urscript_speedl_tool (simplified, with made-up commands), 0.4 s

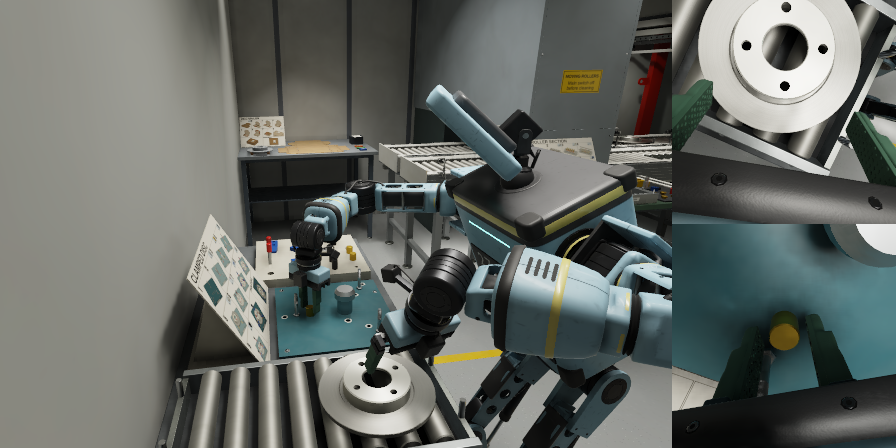R -77 599 1001, 0 100 0, 76 0 -65, 36. L 107 453 591, -18 89 42, 91 0 40, 110. Base. Camera 622, 0 34 94, 100 1 0

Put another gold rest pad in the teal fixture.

right: speedl(in_tool([0.071, -0.025, -0.116, 0.00, 0.00, 0.00]), a=5)
right: rq_move(162)
left: speedl(in_tool([0.000, 0.000, 0.000, 0.00, 0.00, 0.00]), a=5)
left: rq_move(0)
set_base([0.000, 0.000, 0.000])
